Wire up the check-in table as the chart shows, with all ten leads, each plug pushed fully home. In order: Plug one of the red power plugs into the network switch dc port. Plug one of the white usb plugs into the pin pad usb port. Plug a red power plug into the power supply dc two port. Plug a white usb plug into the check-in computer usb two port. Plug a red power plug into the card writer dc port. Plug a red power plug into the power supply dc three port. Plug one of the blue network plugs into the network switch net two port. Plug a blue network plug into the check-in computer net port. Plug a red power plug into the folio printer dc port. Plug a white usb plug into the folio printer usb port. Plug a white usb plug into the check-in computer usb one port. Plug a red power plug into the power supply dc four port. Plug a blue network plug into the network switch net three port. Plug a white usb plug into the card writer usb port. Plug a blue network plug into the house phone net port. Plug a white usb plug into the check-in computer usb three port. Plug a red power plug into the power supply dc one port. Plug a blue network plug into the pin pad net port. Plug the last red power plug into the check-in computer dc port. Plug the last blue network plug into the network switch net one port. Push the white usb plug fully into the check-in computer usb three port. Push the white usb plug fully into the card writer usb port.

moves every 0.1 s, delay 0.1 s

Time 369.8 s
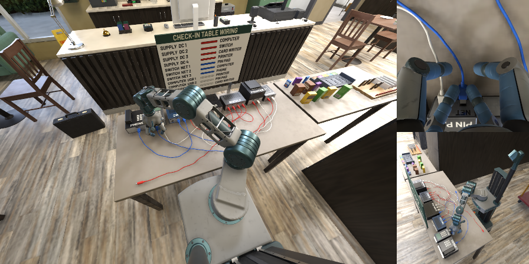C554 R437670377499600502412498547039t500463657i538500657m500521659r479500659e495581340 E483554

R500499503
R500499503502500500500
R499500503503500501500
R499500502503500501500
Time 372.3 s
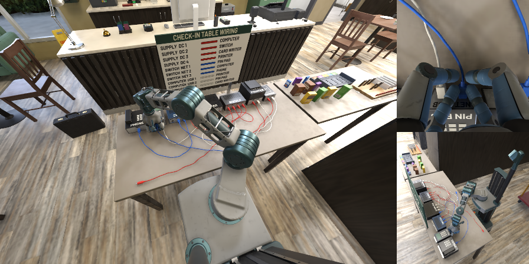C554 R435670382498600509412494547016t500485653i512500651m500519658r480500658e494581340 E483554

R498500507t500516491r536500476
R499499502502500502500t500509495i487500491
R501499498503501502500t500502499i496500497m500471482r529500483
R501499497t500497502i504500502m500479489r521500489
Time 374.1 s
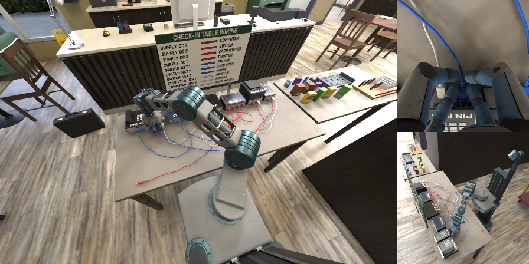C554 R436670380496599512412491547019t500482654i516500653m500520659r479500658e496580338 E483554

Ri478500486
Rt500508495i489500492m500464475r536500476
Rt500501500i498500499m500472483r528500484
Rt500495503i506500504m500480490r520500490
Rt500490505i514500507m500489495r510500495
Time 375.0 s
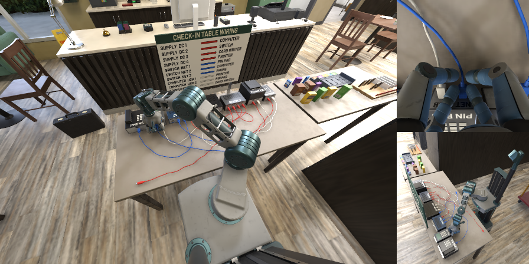C554 R436670380496599512412491547015t500486652i511500650m500520658r479500658e496580337 E483554

Rt500515492i478500486m500463475
Rt500507496i488500492r536500476
Rt500501500i498500499m500472483r528500483
Rt500495503i506500503m500480490r520500490
Rt500490505i514500506m500489495r510500495
Rt500489505i516500507m500493497r507500497
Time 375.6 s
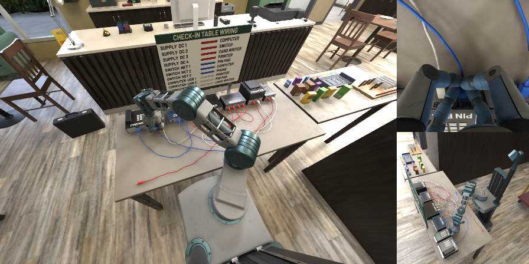C554 R436670380496599512412491547017t500484653i512500650m500520659r479500658e496580338 E483554

Rt500497501i504500502m500484492r516500492
Rt500511495i486500493m500471484r529500484
Rt500513494i482500491m500471483r529500483
Rt500503499i494500498m500483490r517500490
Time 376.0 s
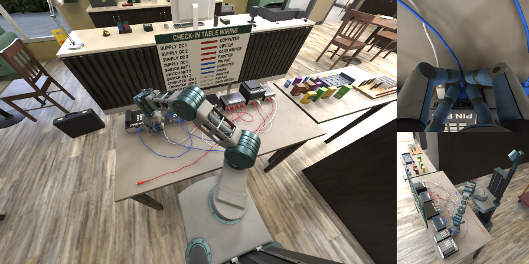C554 R436670380496599512412491547013t500487652i509500649m500519658r479500658e496580338 E483554

R500500498501500500500t500488505i513500507m500500497r501500497
R501500498503500501500t500484506i520500508m500508499r493500499
R501499497503500501500m500509500r493500500
R501497497503500501500i510500503m500508500r493500500
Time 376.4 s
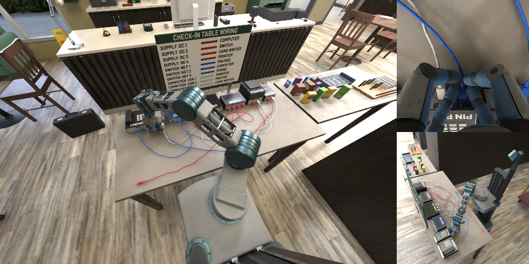C554 R436670380495599515412489547034t500473657i524500656m500526657r474500657e496579336 E483554

R501495495m500504500r497500500
R502489492m500501500
R503486486m500499500r501500500
R503488474500499500500
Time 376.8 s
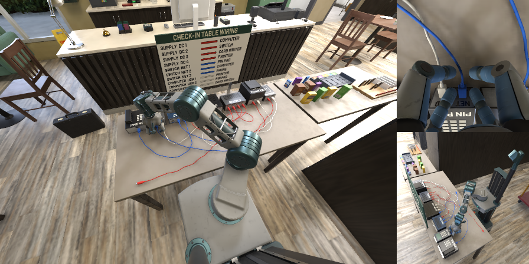C554 R437666376495599516412488546039t500472658i528500657m500529657r471500657e499576333 E483554

R503492463500494500500t500501500
R503496457499484499500m500499500
R503499456497476498500e512492483
R502500455496472498500
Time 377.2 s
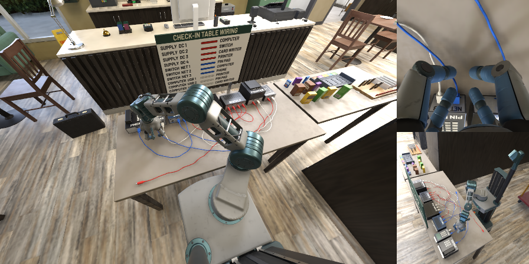C554 R438665359493599514404489527037t500472658i528500657m500528657r472500657e503571325 E483554

R501499455497471498500
R500500455497471498500
R499500455497471497500
R500500456498471497500
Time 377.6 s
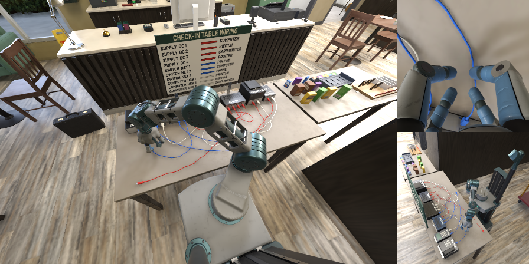C554 R438665342491599508401492491037t500472658i528500657m500528657r472500657e506568319 E483554

R499499456498471497500
R499499456498471496500
R498499456498472496500
R497500455499472497500e494502485
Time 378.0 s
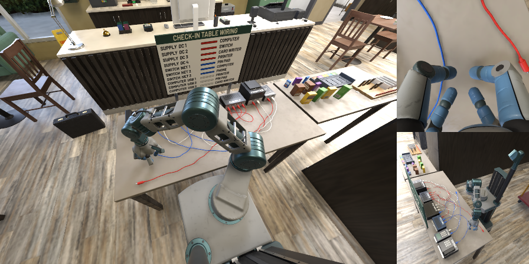C554 R437664323494600502414496450037t500472658i528500657m500528657r472500657e504565313 E483554

R498500456500472497500
R498500460500474497500
R497500465500477497500
R498500472500482497500
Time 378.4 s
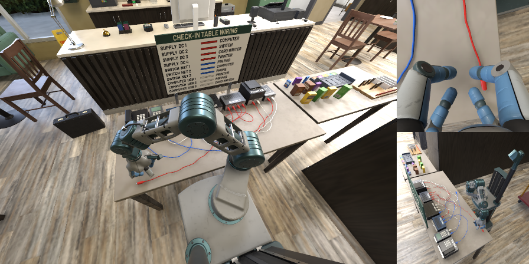C554 R436664304499600500443499418037t500472658i528500657m500528657r472500657e501566307 E483554

R499499481500488498500
R499500491500494500500
hold
hold
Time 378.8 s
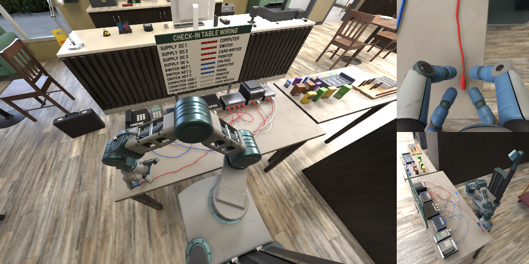C554 R436664298500600500453500412037t500472658i528500657m500528657r472500657e500566305 E483554

R497509499
R495517499499500501500
R494520499
R497517499
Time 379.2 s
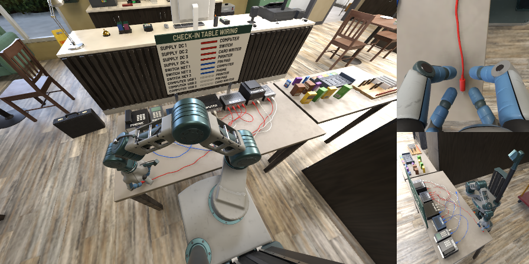C554 R434670298499600500453499412037t500472658i528500657m500528657r472500657e497568305 E483554

R498513499
R499510500
R500505501
hold
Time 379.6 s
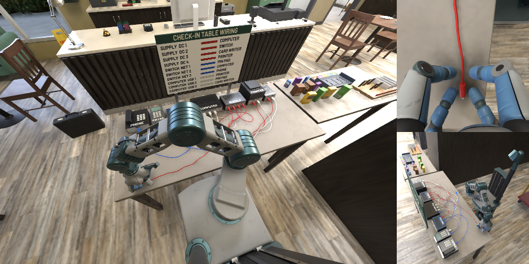C554 R434674298499600499453499412037t500472658i528500657m500528657r472500657e495570305 E483554

hold
hold
Rm500494501r506500501
hold
Rm500494501r506500501
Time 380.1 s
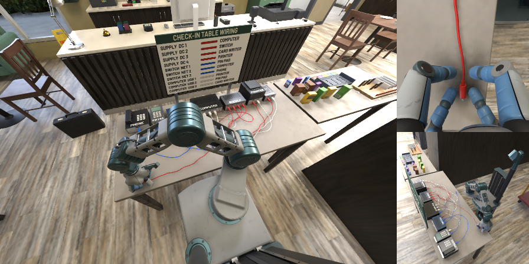C554 R434674298499600499453499412034t500472658i528500657m500526658r474500658e495570305 E483554

Rm500494500r506500500
Rm500494500r506500500
Rm500494500r506500500
Rm500493500r506500500
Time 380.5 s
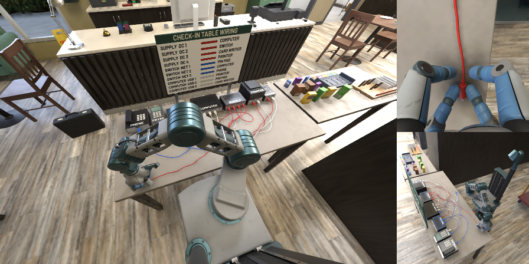C554 R434674298499600499453499412027t500472658i528500657m500518658r481500658e495570305 E483554

Rm500493499r507500499
Rm500492498r507500499
Rm500490497r508500498
Rm500489495r509500497
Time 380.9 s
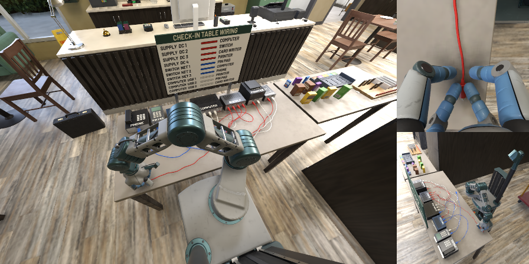C554 R434674298499600499453499412024t500472658i528500657m500515659r484500660e495570305 E483554

Rm500487494r512500495
R501501500r513500494
R501497500
R501492500
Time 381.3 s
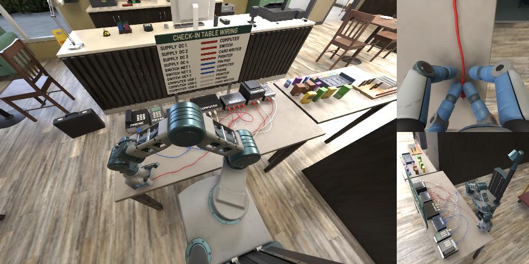C554 R434674298499600499453499412022t500472658i528500657m500513659r486500659e495570305 E483554

R501486501500501500500
R502481502500502500500
R505477505500505500500
R508474507500507500500
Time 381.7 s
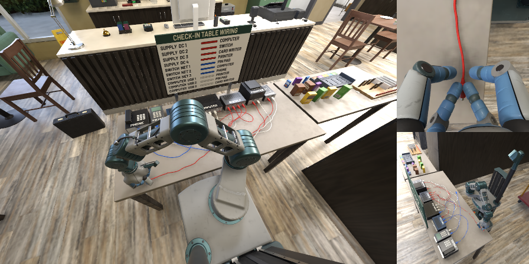C554 R435666299499600500450499414022t500472658i528500657m500513659r486500659e499566305 E483554

R512470509500508500500e521488503
R514466511500509499500e523489503
R518464515500511499500
R522464520500512499500
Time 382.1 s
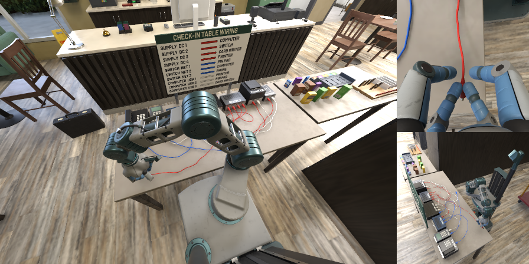C554 R441652304499600500438499421022t500472658i528500657m500513659r486500659e509560307 E483554

R530469526500513499500
R537476532500514499500
R542486537500515499500
R545495540500515498500
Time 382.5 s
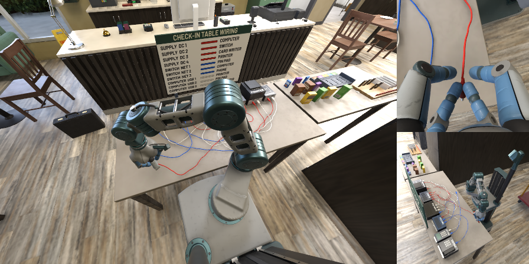C554 R453642315499600500425499434022t500472658i528500657m500513659r486500659e525554309 E483554

R547500541500515498500
R547502541500515499500
R547503541500516499500
R546503541500516498500
